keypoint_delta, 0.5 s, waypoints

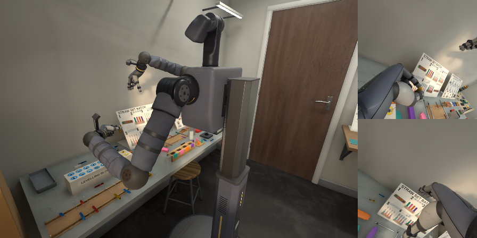R -293 165 1094, 0 100 0, -76 0 65, 96, tips 15 -12 123, 21 106 124, 4 106 125, -13 107 122, -28 104 102. L -348 356 889, 63 18 76, 77 -5 -63, 0, tips 15 -35 124, 16 -56 126, 6 -44 71, -10 -40 64, -22 -39 57. Base. Camera 603, 0 32 95, 100 -1 0

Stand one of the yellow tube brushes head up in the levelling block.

R500500500 L500512508499497502507495497t500498499i500502499m500500501r500500500l500500500
